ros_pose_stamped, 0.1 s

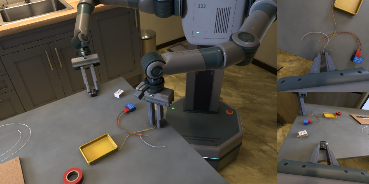R 459 -540 19, 69 37 -61, 48 -88 0, 27. L 639 -214 13, 0 0 -100, -33 -94 0, 19. Camera 1310 -102 679, -77 -20 -60, -19 98 -8
right_pose: {position: {x: 0.4588, y: -0.5402, z: 0.0186}, orientation: {x: -0.871, y: -0.221, z: -0.426, w: 0.107}}
right_gripper: {position: 0.0268}
left_pose: {position: {x: 0.6390, y: -0.2144, z: 0.0126}, orientation: {x: -0.986, y: 0.168, z: 0.001, w: 0.002}}
left_gripper: {position: 0.0188}

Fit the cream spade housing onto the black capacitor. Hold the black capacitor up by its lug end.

right_pose: {position: {x: 0.4593, y: -0.5389, z: 0.0196}, orientation: {x: -0.871, y: -0.222, z: -0.425, w: 0.106}}
right_gripper: {position: 0.0003}
left_pose: {position: {x: 0.6388, y: -0.2141, z: 0.0139}, orientation: {x: -0.986, y: 0.168, z: 0.001, w: 0.002}}
left_gripper: {position: 0.0004}
